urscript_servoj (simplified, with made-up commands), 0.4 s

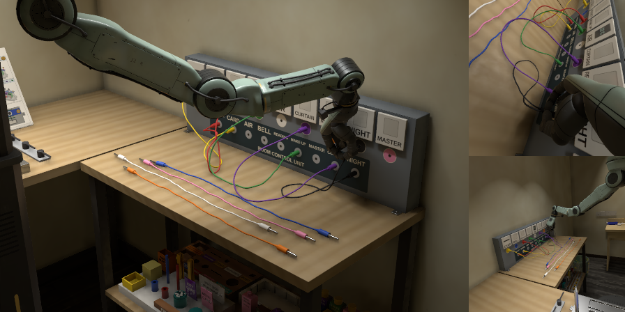R joints 25 53 46 21 -87 -106, 771 -260 929, 21 -38 -90, 27 91 -32, 0, tips 22 47 128, 26 65 131, 8 54 76, -14 51 67. Torso joints 666. Camera -502 -1263 1620, 60 70 -39, 76 -66 0
servoj([0.4298, 0.9205, 0.8062, 0.3681, -1.5141, -1.8491])
rq_move(255)
set_thumb([0.022, 0.047, 0.128])
set_index([0.026, 0.065, 0.131])
set_middle([0.008, 0.054, 0.076])
set_ring([-0.014, 0.051, 0.067])
set_torso([0.666])

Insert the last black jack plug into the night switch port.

servoj([0.4528, 0.7757, 1.0812, 0.4585, -1.4630, -1.9357])
set_thumb([0.023, 0.055, 0.124])
set_index([0.027, 0.056, 0.126])
set_middle([0.008, 0.054, 0.077])
set_ring([-0.014, 0.051, 0.069])
